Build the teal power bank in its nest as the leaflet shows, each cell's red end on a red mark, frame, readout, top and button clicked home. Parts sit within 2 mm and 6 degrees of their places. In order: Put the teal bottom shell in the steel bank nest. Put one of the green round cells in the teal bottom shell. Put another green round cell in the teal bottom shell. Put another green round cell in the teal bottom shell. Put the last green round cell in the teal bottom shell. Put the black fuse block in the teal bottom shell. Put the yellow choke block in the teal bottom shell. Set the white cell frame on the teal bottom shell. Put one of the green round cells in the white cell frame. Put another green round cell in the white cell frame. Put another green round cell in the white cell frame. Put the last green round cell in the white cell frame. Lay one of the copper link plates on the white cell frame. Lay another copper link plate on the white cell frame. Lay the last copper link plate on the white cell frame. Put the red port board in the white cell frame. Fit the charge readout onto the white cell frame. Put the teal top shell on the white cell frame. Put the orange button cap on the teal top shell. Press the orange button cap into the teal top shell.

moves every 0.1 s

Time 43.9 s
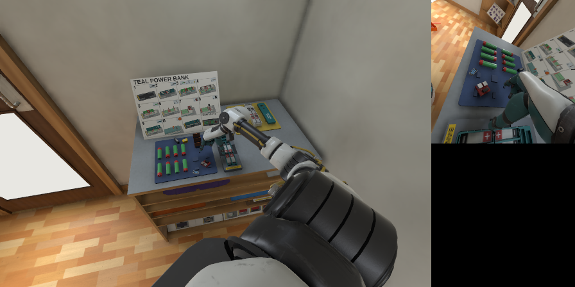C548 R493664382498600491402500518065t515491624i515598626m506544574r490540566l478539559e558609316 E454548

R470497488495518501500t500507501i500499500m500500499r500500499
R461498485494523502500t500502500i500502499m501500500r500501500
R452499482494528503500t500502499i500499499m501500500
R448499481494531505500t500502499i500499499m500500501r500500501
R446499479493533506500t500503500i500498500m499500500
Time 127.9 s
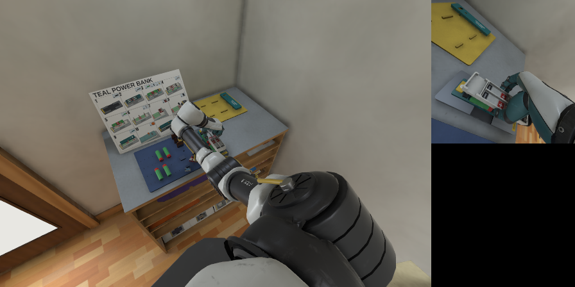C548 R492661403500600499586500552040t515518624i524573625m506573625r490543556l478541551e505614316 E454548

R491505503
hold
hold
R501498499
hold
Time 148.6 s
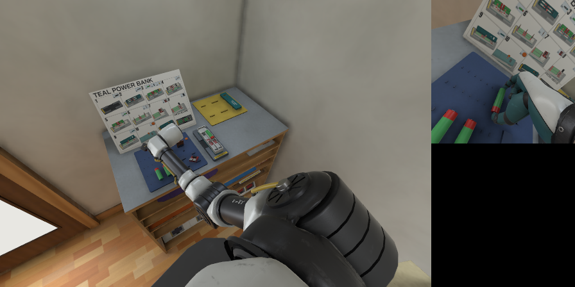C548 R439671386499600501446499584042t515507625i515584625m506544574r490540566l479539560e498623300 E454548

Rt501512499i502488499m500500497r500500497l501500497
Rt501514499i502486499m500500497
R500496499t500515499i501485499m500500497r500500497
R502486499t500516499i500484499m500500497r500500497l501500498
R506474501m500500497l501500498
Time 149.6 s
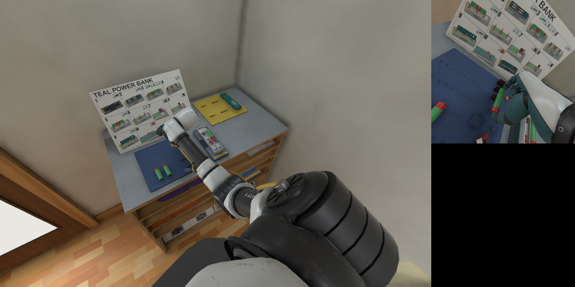C548 R458657394500600501446499584040t515508624i514583626m506544566r491540558l479540553e514623307 E454548

R562497525
R555498522500501499500m500501498r499501499l500501499
R546499519
R533502513
R522506508r500502499l500501499
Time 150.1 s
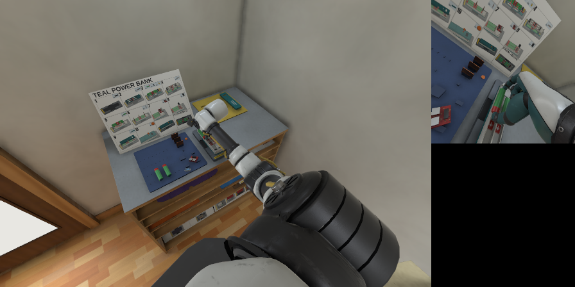C548 R483657405500600501447500585041t515508624i514583626m506545563r490541557l478541552e534618315 E454548

R511505503
R504502500500500500500
hold
hold
hold
R499499499
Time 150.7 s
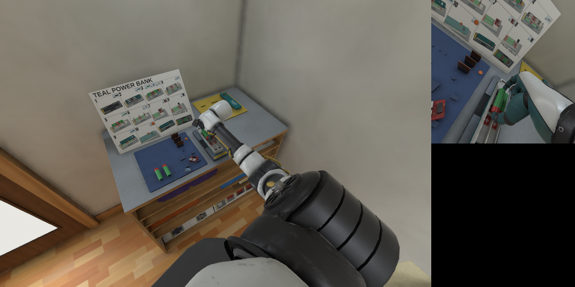C548 R486659406500600500447500585041t515508624i514583626m506545563r490543556l478542551e537618315 E454548

R499501500501500501500
R499502500
R499502499
R499501499501499500500
R499502499
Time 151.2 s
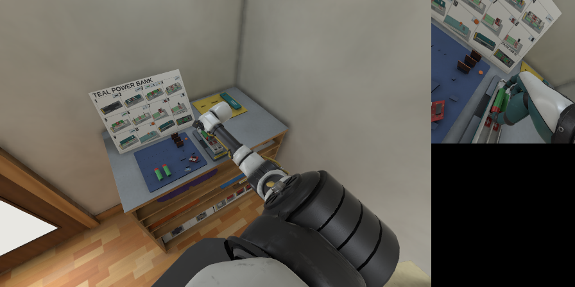C548 R485661407499600501447498585041t515508624i514583626m506545563r490543556l478542551e536618315 E454548

R500503498
R500503498
hold
hold
hold
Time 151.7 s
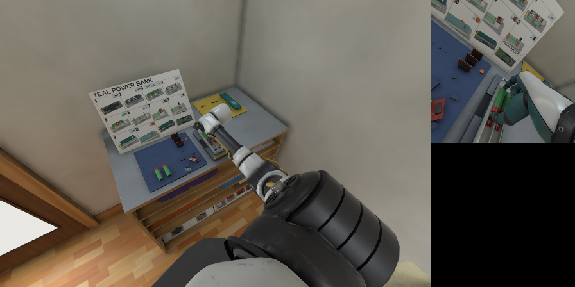C548 R485663407499600502446498584041t515508624i514583626m506545563r490543556l478542551e536619314 E454548

hold
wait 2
Rt500508500i501492500
Rt500501500i500499500
Rt500498500i500502500
Rt500496500i500504500
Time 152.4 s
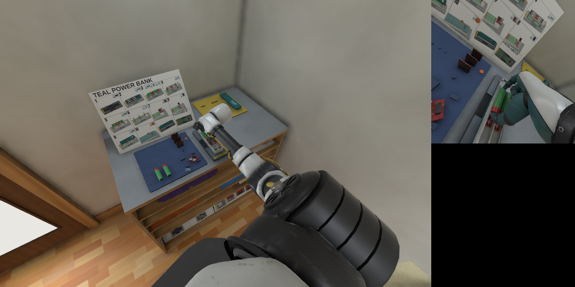C548 R485663407499600502446498584044t515506624i514585626m506545563r490543556l478542551e536619314 E454548

Rt500494500i500507500m500499503r500499502l500499501
Ri500507500m500499507r500497503l501497503
Rt500498500i500504500m500498507r500498506l500499504
Rm500499507r500499504l500499503
R497495496i501500500m500500505r500500503l500501504
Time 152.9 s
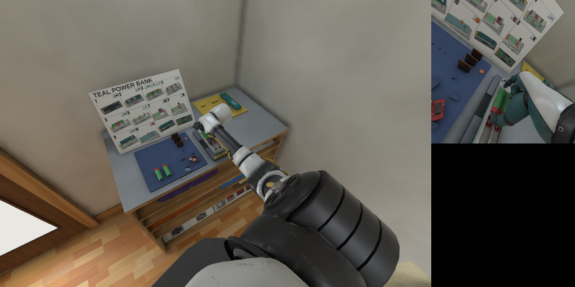C548 R485662407499600502446498584051t515502624i514591626m506543571r490541561l478540555e536619315 E454548

R493488492500500501500r500500502l501499504
R483487481499500502500r500500502l501499504
R470491468498500503500m500500501r500500502
R459496456497500504500r500500502
R452498450496500505500r500500502
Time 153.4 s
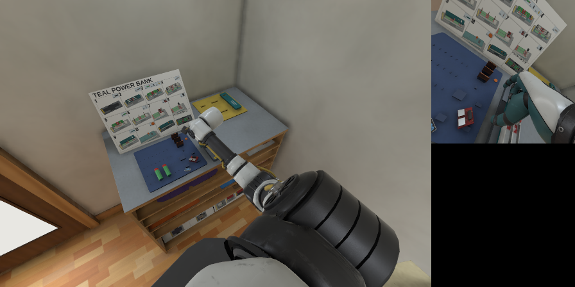C548 R472659393495600499446498584051t515502624i515591626m506543574r490540564l479539559e533623309 E454548

R449498448496500505500r500500502
R449499448496500505500
R451499448496500505500
R451499449496500505500
R454500452496500505500
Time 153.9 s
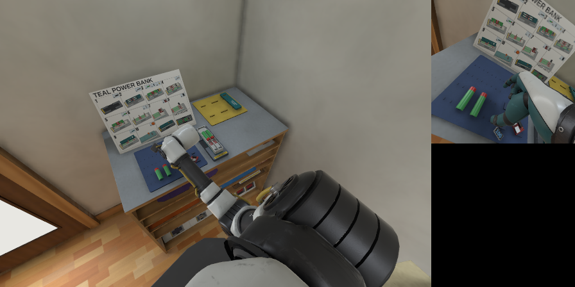C548 R447659367486599492447499585051t515502624i515591626m506543574r490540566l479539559e515632291 E454548

R460502458497499504500
R470507468498499503500
R481514480
R491515490499500501500
R498509496
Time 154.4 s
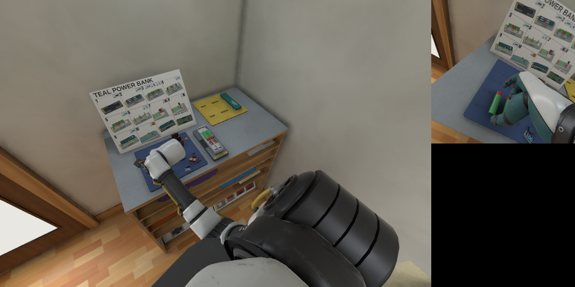C548 R436665356482598489446500584051t515502624i515591626m506543574r490540566l479539559e505633278 E454548

hold
R500499499
hold
hold
hold
R499503500
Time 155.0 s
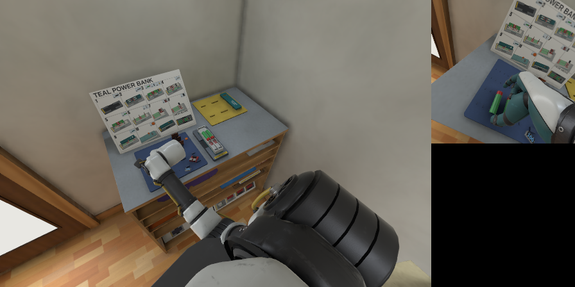C548 R436665356482598489446500584051t515502624i515591626m506543574r490540566l479539559e505633278 E454548

R499508500
R499511500500499500500
R500510500
R500508500
R500506499
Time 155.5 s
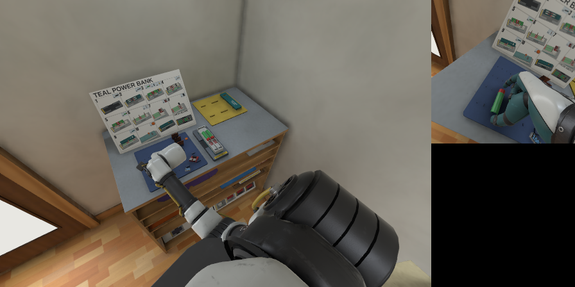C548 R436670357482598489445500584051t515502624i515591626m506543574r490540566l479539559e505633278 E454548

hold
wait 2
Rt501505500i500497500
hold
Rt500505500i500497500
Rt500505500i500497500
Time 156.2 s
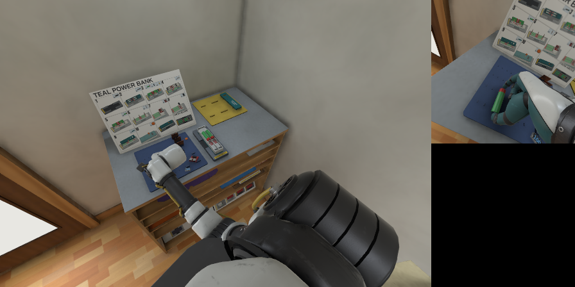C548 R436671357482598489446500584044t515507624i515588626m506543574r490540566l479539559e506633278 E454548

Ri500497500
Rt500504500i500497500
Rt500499500i500497500
Rt500503500i500498500
Rt500509500i500492500m500500498r500500498l500500498
Rt501515499i501487499m500500497r500500497
R500497499m500500497l501500497
R501487500t501515499i501486499m500500497r500500497
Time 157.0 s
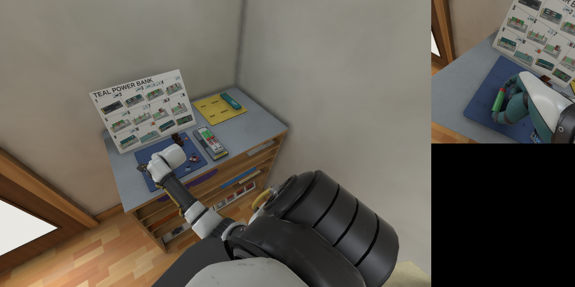C548 R436671357482598489446500584039t515510624i515585625m506543571r490540563l479539557e505633278 E454548

R504475502500500499500i501486499m500500497r500500497l501501497
R514465508m500500497
R527464515501500498500m500500497r500500497l500500498
R542472524502500496500m500500497l500500498
R552482530503500495500m500500497r500501497l500500498
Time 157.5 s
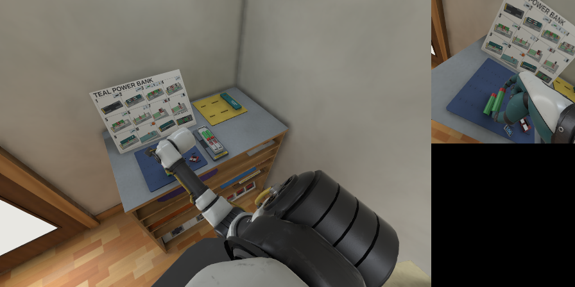C548 R449657364486599491446500584039t515510625i515585625m506543566r490540559l479540553e512633286 E454548

R557491533503501495500
R558496533503501496500m500501497l500501498
R558498533503500495500r499501498
R557498533503500495500
R556497533503500495500
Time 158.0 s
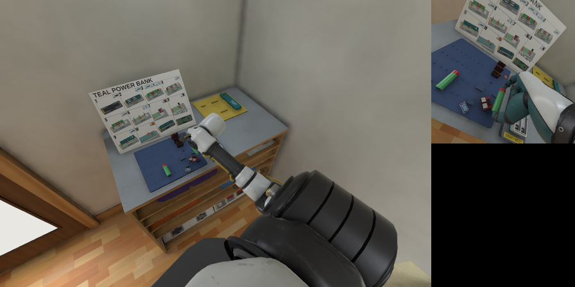C548 R477656382494600496446500584040t515510625i515585625m506544563r490542556l478541551e541626302 E454548

R554498531503501496500m500501500r500502499l500501500
R548498528503501496500
R540499523502501497500
R528503516502500498500
R518507510501500498500
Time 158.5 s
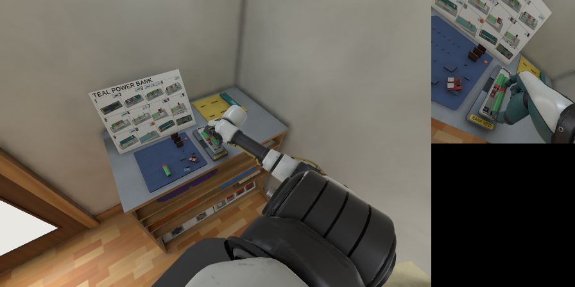C548 R497657394499600500447500585040t515510625i515585625m506545563r490543556l478542551e560613310 E454548

R509506504
hold
hold
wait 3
R498498500
hold
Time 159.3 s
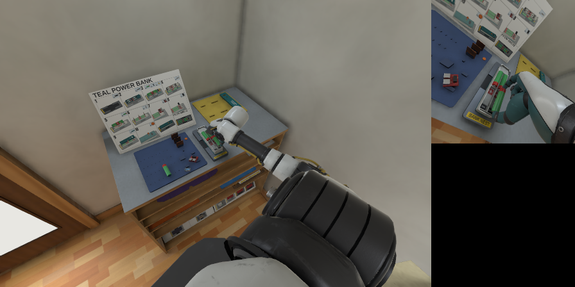C548 R499658395500600500447500585040t515510625i515585625m506545563r490543556l478542551e561612310 E454548

hold
hold
R501501497504500502500
R502503496507500504500
R502504496508500505500
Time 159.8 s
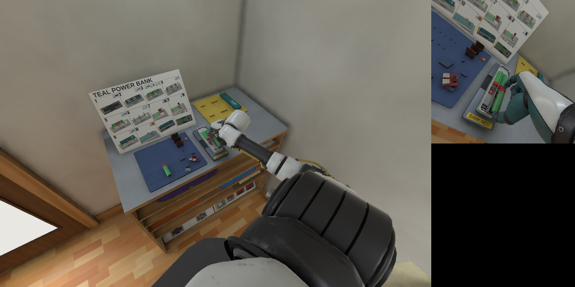C548 R499659394498600504447495585040t515510625i515585625m506545563r490543556l478542551e564612308 E454548

R501503497507500505500
R500503497
R500502498502500501500
R499502499
R500502499
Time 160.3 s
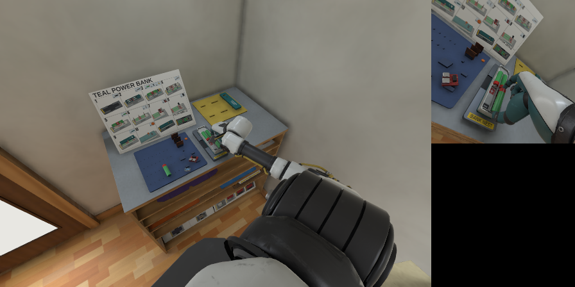C548 R499661394493599511447487584040t515510625i515585625m506545563r490543556l478542551e566613306 E454548

R500501498
hold
R500499498
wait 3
Rt501511499i500489500
Rt500504500i500496500
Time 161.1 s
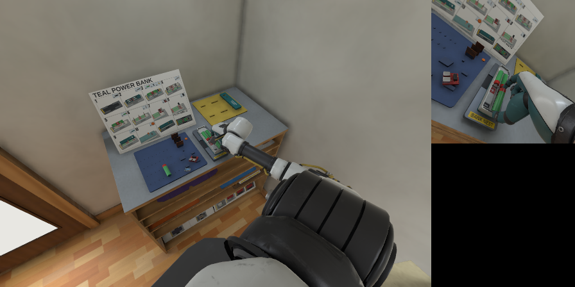C548 R500662393493599511447487584040t515511625i515586625m506545563r490543556l478542551e566613305 E454548

Rt500499500i500501500
Rt500496500i501503500
Rt500495500i500504500
Rt500493500i500505500m500499505r500498504l501498502
Ri500503500m500500506r500499503l501498505
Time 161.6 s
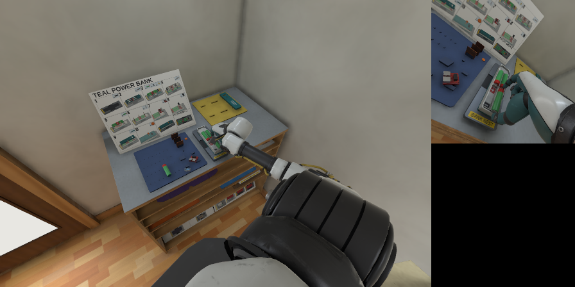C548 R500662393493599511447487584047t515506625i515591625m506545564r490543556l478541551e566613305 E454548

Ri500501500m500500506r500498507l500499504
R498497499m500500506r500499504l500499503
R494492497m500499505
R487487493499499501500m500499504r500500502l500500502
R472488484497499501500r500500502l500500502
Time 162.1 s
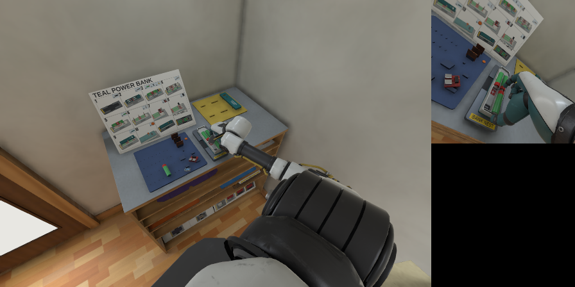C548 R498659392493599510447487584051t515502625i515592625m506544573r490541563l478539556e566613305 E454548

R458494476495500502500r500500502
R447498470494500503500r500500502l501500502
R442499467494500503500
R439498466494499503500
R439498466493499504500r500499501l500500501
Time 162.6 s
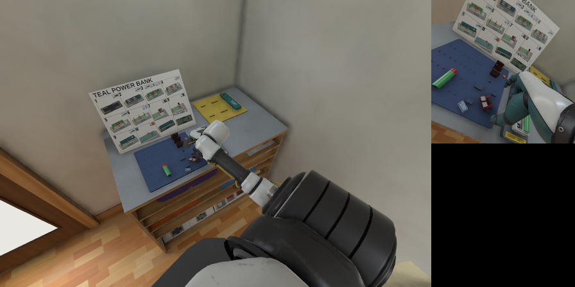C548 R473658378488599501447493585051t515502625i515592625m506544574r490541565l479539559e542628297 E454548

R441498467493499504500
R444500468494500503500
R450504471495500503500
R460508477496499502500
R475514485497499502500
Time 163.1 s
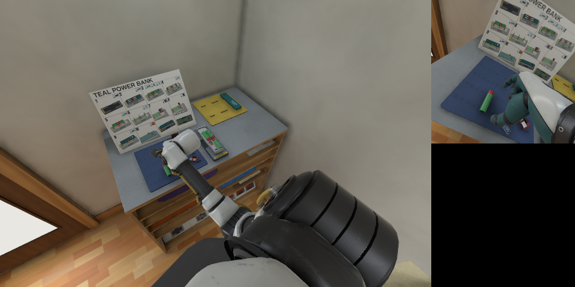C548 R448660363483598491447499585051t515502625i515592625m506544574r490540566l478539560e515633285 E454548

R487517492
R496513496
hold
R500499499
hold
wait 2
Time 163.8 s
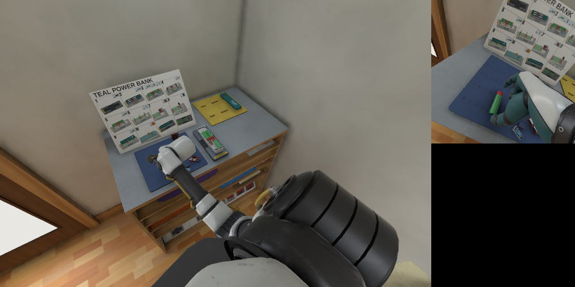C548 R444665361482598490446499584051t515502625i515592625m506544574r490540566l478539560e513634283 E454548

hold
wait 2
R501504499
R501508499499500499500
R500511499
R499508500
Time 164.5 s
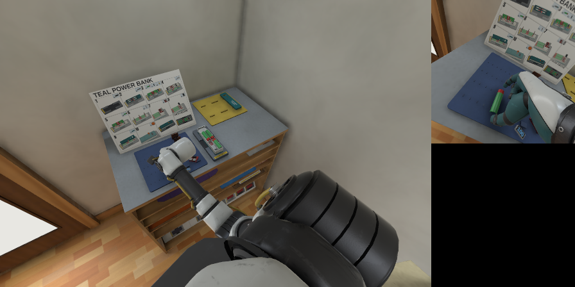C548 R444669361483598488446500584051t515502625i515592625m506544574r490540566l478539560e513634283 E454548

R499507499
R500505499
R500503499
hold
R500499499
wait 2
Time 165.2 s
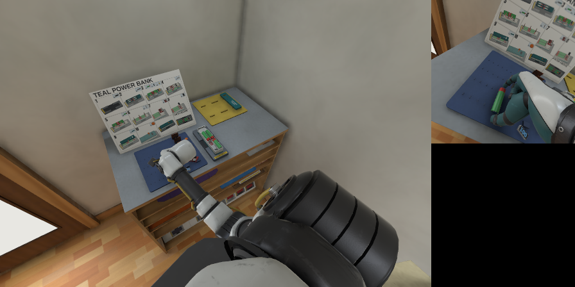C548 R444671362483598489446500584051t515502625i515592625m506544574r490540566l478539560e513634283 E454548

Rt500504500i500495500
hold
Ri500495500
Rt500504500i500495500
Ri500495500
Rt500503500i500495500
Rt500502500i500497500
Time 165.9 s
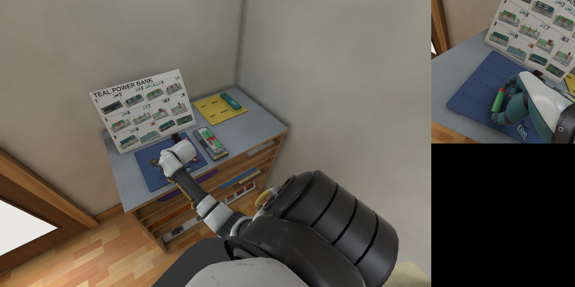C548 R444671362483598489446500584042t515507625i515584625m506544574r490540566l478539560e513634283 E454548

Rt500507500i500492500m500500498r500501498l500500498
Rt501513499i501487499m500500497r500500497l501500497
Rt501514499i501486499m500500497
R500492499t501516499i501485499m500500497r500500497l501501497
R501482500m500500497r500500497
R509471505501500499500t500515499m500500497l500500498
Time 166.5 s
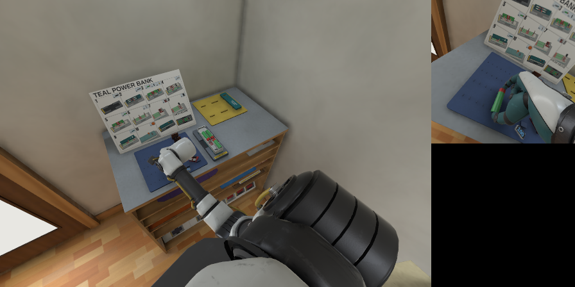C548 R445667362483598489446500584040t515508624i515583625m506544569r490540561l479540555e513634283 E454548

R520466511502500498500m500500497r500500497l500500498
R534471519502500496500
R546481526503500495500m500500497r500501497l500501498
R554490531503500495500
R557495532503500495500t501515499m500500497r500501498l500501498
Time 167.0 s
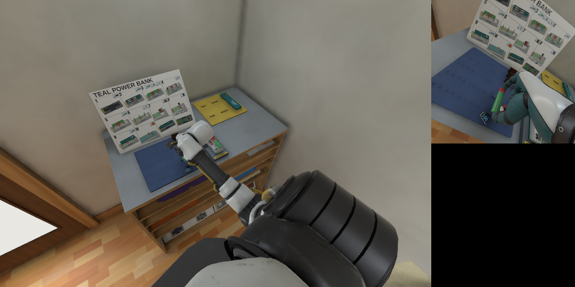C548 R465658374490599493446500584040t515509624i515583625m506544565r490541558l479541553e529631295 E454548

R555497531503500494500
R553497530504500494500
R549498528504501495500m500501499r499501499l500501499
R543498524503501496500
R534499519502500496500
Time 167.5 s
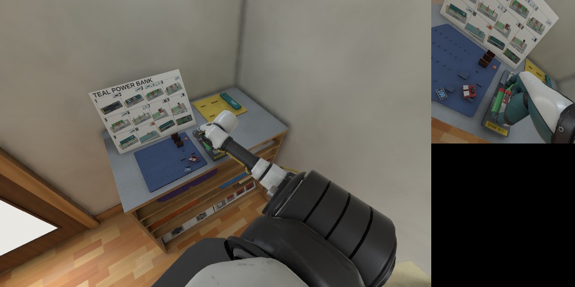C548 R490657388498600499447500585041t515509624i515583625m506545563r490542556l478542551e553620306 E454548

R524500514502500497500r500501499
R514501508
R506500503
hold
hold
hold
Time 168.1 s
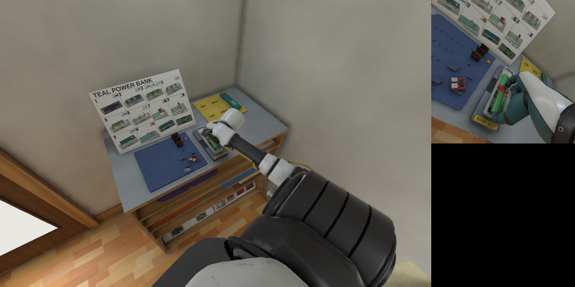C548 R495658392500600500447500585041t515509624i515583625m506545563r490543556l478542551e558616308 E454548

hold
R500501498504500502500
R500503498509500505500
R500504497510499506500
R500503497509499505500
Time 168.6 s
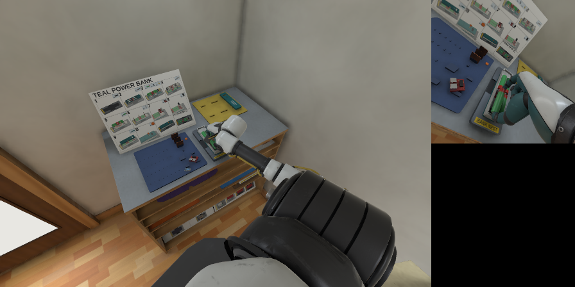C548 R495660391494599510447488584041t515509624i515583625m506545563r490543556l478542551e562616305 E454548

R500502498506499503500
R499502499
R499502500
R499502499
R500501498
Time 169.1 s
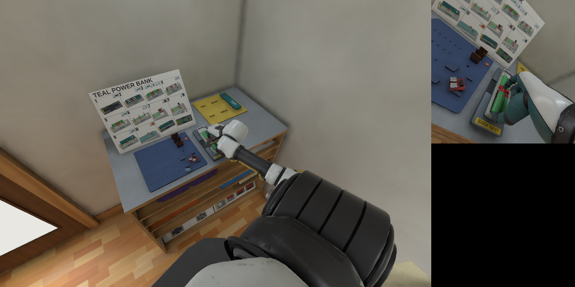C548 R495661391492599514447484583041t515509624i515583625m506545563r490543556l478542551e563617303 E454548

hold
R500499498
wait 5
R499499499
hold
hold
hold
Rt500507500i500492500
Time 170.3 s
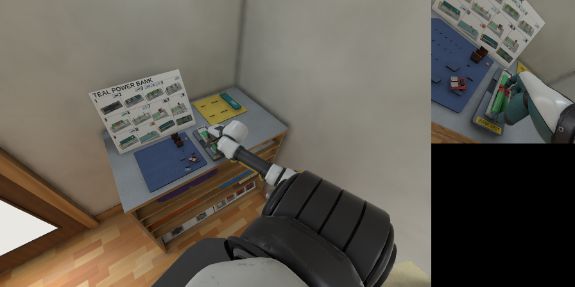C548 R495662391492599514447484583041t515509624i515583626m506545563r490543556l478542551e563617302 E454548

Rt500499500i500499500
R499499499t500498500i500502500
Rt500496500i500504500
Rt500494500i500507500m500499503r500499502l500499501
Rt500494500m500499507r500497503l501498505
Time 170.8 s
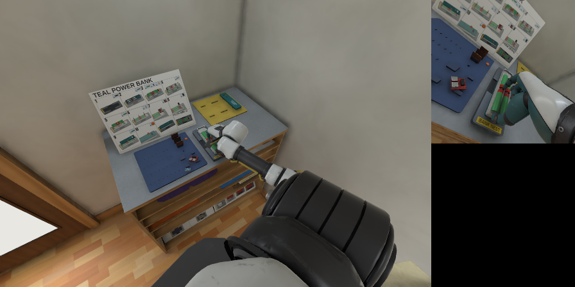C548 R495662391492599513447484583047t514505624i515588626m506545563r490542556l478542551e563617302 E454548

Rm500498507r500498506l500498503
Rt500499500m500500507r500499504l501498506
R498495499m500500505r500500503
R496489500500501500500r500500502l501499504
R489487502i500499500r500500502
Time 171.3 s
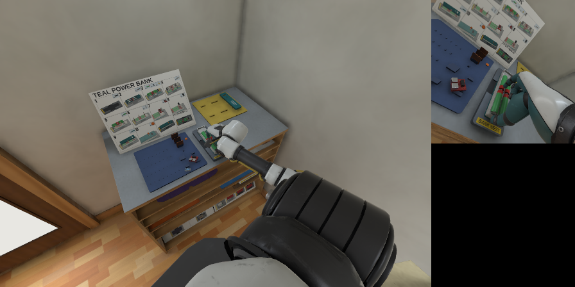C548 R494660391492599513447484583051t514501624i515592626m506543573r490540562l479539558e563617303 E454548

R479491503499502500500t501501500r500500502l500500502
R474497503499502500500r500500502
R476500503499502500500r500500502
R484501502r500500502
hold
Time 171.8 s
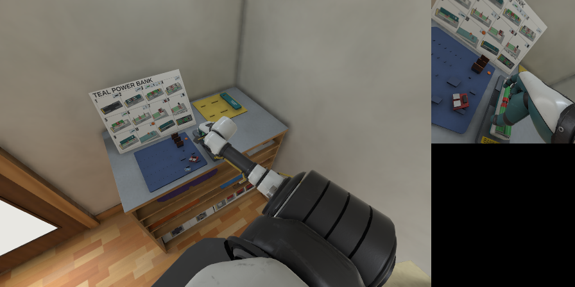C548 R485659393492599512449485585050t515502624i515591626m506543574r490540565l478539560e550623303 E454548

hold
Rm500500501
hold
R497498499t500506500i500495500
R487497501500501500500t500512500i500489500
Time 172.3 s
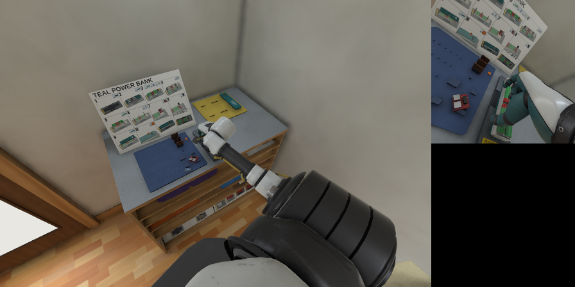C548 R484659393492599512449485585049t515503624i515590626m506543575r490540566l479539560e549623303 E454548

R474496504499503500500t500512500i500489500
R459496507499504500500t500511500i500489500
R449498508499504500500t500510500i500488500
R445498508499504500500t500509500i500488500
R449499508499504499500t499509500i500487500
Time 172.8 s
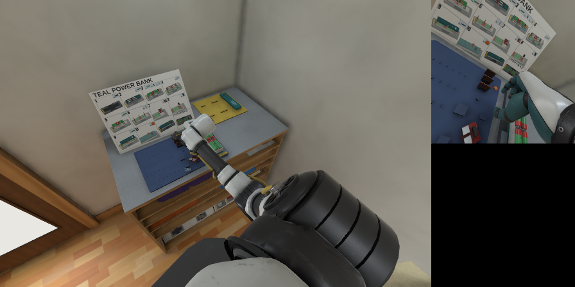C548 R465659396493599511454487588022t515520625i515571626m506543575r490540566l479539560e523627304 E454548

R462502506500504499500t500510500i500494500
R475505503500503500500t500510500i501493500
R488504500t501503499i501494499m500500499l500500499
Rt500503500i500497500m499500500
Rt500503499i500495499m500500499
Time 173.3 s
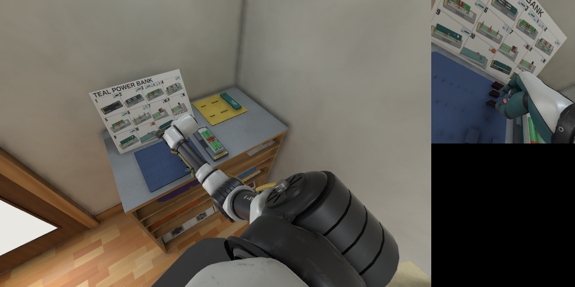C548 R453661398494599510458488590007t515530624i516560625m506543574r490540566l478539559e510625304 E454548

Rt500509498i501492498m500500497r500500498l501500498
Rt500501500i500501500m500500501r500501500l501500501
Rm500500501
Rr500500501
R501497499
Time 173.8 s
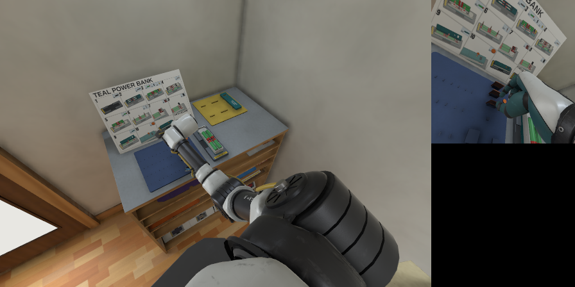C548 R453661398494599510458488590004t515533624i516560625m506543574r490541566l479539560e510625304 E454548

hold
hold
hold
R500503498
R500508498
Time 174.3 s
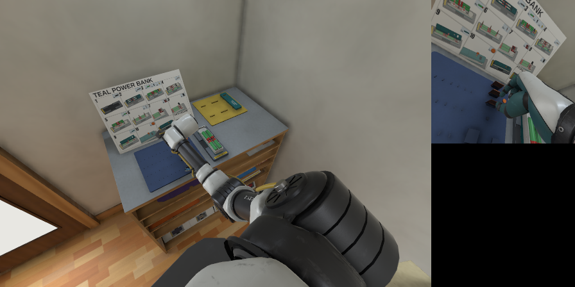C548 R454661398494599510458488590005t515532624i516561625m506543574r490540566l479539560e510625304 E454548

R500511498500501500500
R501509498
R501507498
R501506499
R500503499
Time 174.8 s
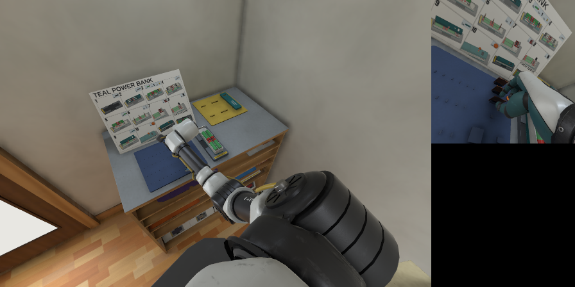C548 R454666398494599510459488590005t515532624i516561625m506543574r490540566l479539560e510625303 E454548

hold
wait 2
Rt500505500i501495500
hold
Ri500495500
Rt500504500i500495500
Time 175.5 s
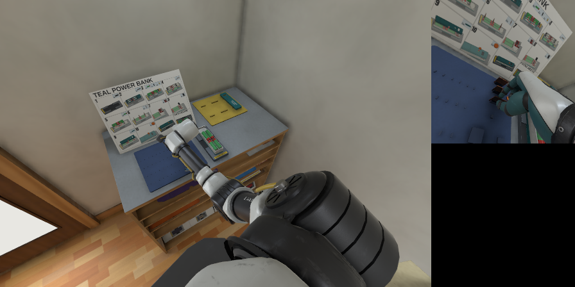C548 R454666398494599510459488590000t515537624i516556626m506543574r490540566l479539560e510625303 E454548

Rt500504500i500495500
Rt500504500i501495500
Rt500504500
Rt501509497i502489496m500500499r500500499l500500499
Rt502519492i504480491m500500497r500500497l500500497
